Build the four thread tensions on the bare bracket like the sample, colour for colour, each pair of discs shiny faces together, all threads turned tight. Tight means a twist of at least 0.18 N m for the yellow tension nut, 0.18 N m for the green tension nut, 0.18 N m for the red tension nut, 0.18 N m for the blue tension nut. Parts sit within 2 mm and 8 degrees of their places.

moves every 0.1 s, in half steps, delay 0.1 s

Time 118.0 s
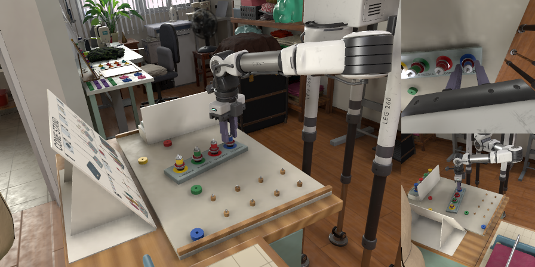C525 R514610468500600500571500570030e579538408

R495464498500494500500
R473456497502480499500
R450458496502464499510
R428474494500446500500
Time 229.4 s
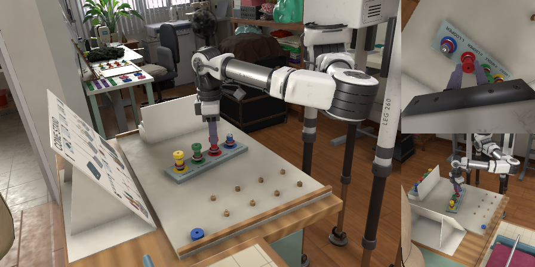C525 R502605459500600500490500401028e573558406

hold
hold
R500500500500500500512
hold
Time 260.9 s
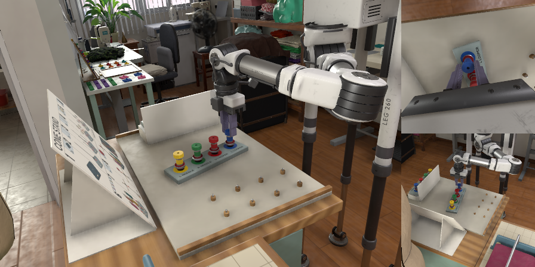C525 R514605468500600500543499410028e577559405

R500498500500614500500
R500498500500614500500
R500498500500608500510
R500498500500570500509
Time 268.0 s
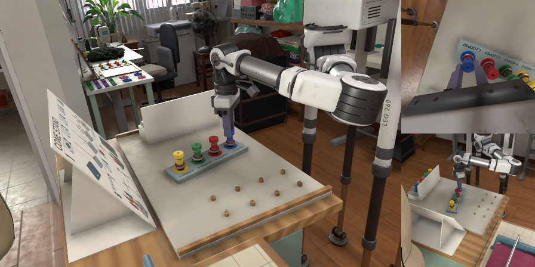C525 R514605468500600500464500407034e577561405

hold
hold
R500486500e501472502
R500470500e505446502
R503444501e505440504
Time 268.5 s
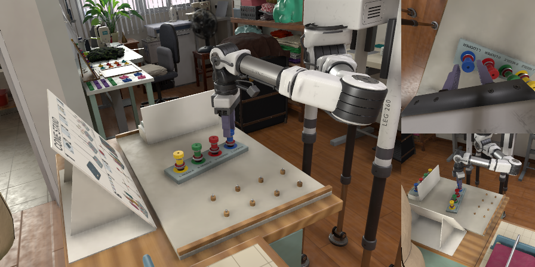C525 R514604468500600500464500407039e577559405

R505422502e501448506
R511408503e501454506
R517408507500500500531
R527420508
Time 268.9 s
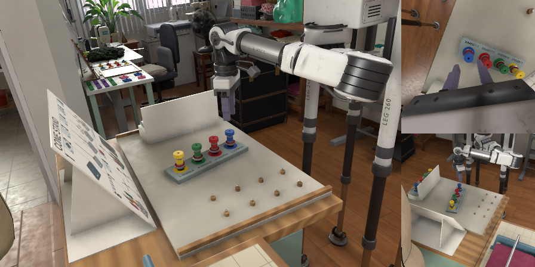C525 R515589468499600500464499407039e578547406

R530436509e522452506
R525458509e527448508
R519474506e524460507
Re514480504
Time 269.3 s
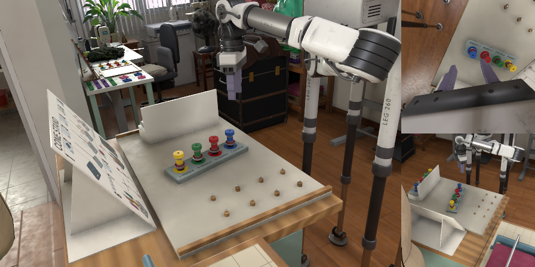C525 R521575470499600499464499407061e582537408

R503498501
hold
R500500500
hold
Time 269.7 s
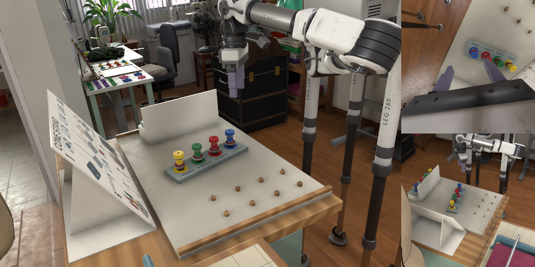C525 R522573471500600499464499407070e583535408

hold
hold
hold
hold
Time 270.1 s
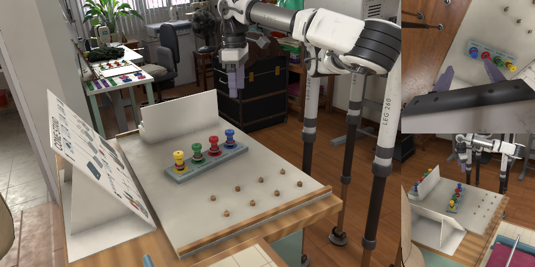C525 R522573471500600499464499407070e583535408

hold
hold
hold
hold
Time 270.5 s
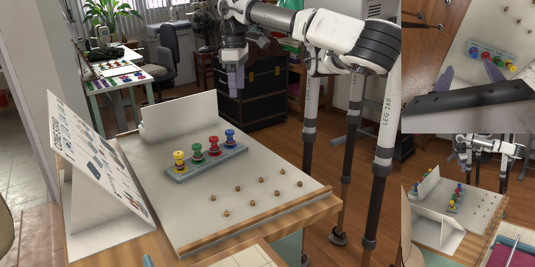C525 R522573471500600499464499407070e583535408

done
